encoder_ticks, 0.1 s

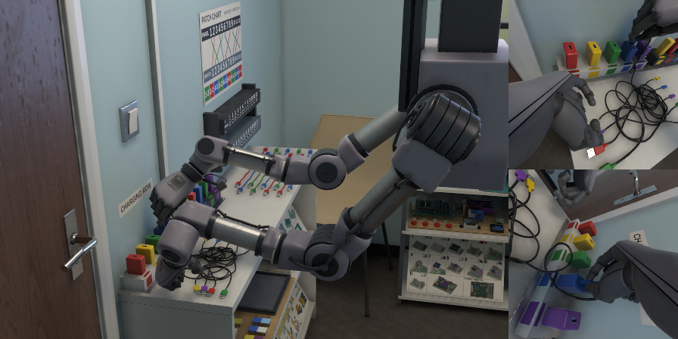R joints 44 -10 60 23 -64 -84, 730 -96 103, 53 -9 -85, 25 97 5, 0, tips 16 42 124, 21 57 123, 5 34 76, -11 32 67, -26 33 61. L joints 30 -8 73 28 -81 17, 593 65 45, -32 -63 -70, -94 12 31, 13, tips 16 -27 108, 23 -66 110, 5 -44 74, -11 -40 66, -27 -37 59. Torso joints 457. Base. Camera 80 1299 785, 25 -91 -34, -97 -26 -3
2548,1931,2727,2306,1322,1093,0,16,42,124,21,57,123,5,34,76,-11,32,67,-26,33,61,2391,1962,2877,2372,1125,2238,13,16,-27,108,23,-66,110,5,-44,74,-11,-40,66,-27,-37,59,457,0,0,2048

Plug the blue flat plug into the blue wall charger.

2549,1930,2728,2306,1322,1093,0,25,52,113,20,46,115,5,34,77,-10,32,68,-26,33,61,2392,1963,2875,2373,1126,2237,13,15,-26,108,23,-67,110,5,-44,74,-11,-40,66,-27,-37,59,457,0,0,2048
